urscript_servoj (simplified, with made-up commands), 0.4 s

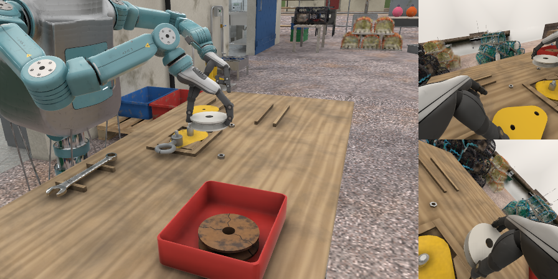R joints 70 26 -59 93 41 -83 44, 587 -106 947, -4 -1 -100, 98 18 -4, 90, tips 13 5 127, 23 111 119, 3 108 121. L joints 71 73 -78 121 62 -36 66, 483 219 946, 0 -54 -84, -100 1 0, 65, tips 15 8 124, 15 -101 125, 6 -44 74. Torso joints 292. Base. Camera 950 -923 1243, -37 85 -37, 92 39 -2
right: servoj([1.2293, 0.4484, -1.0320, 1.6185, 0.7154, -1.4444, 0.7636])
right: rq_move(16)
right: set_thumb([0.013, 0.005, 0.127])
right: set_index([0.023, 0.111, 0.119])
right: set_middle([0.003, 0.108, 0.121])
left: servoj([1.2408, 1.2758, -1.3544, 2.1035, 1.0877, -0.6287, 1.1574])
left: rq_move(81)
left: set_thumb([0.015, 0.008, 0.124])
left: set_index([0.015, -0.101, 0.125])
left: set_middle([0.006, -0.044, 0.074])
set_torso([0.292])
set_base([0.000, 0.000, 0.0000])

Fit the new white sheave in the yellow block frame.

right: servoj([1.2297, 0.4506, -1.0311, 1.6250, 0.7151, -1.4478, 0.7663])
right: rq_move(56)
right: set_thumb([0.014, 0.022, 0.127])
right: set_index([0.022, 0.102, 0.122])
right: set_middle([0.004, 0.102, 0.122])
left: servoj([1.2404, 1.2786, -1.3536, 2.1084, 1.0850, -0.6292, 1.1605])
left: rq_move(82)
set_base([-0.019, 0.007, -0.0018])
